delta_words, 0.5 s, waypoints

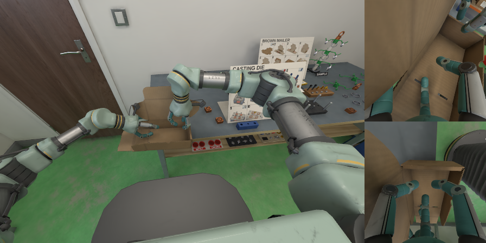R -5 463 405, -1 100 4, -41 3 -91, 32, tips 0 -24 147, 20 12 147, -21 12 147. L -151 517 425, 75 58 30, 65 -61 -46, 55, tips 0 34 147, 29 -18 146, -32 -20 147. Base. Head -8 48. Camera 561, 0 74 67, 100 0 0

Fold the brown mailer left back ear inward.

R left 12 down 75 away 3 tipaway 1 open 1t500498500i501501500m499500500 L left 3 down 7 near 1 tipaway 1 open 25t500501500i500503499m474472497 B500500500
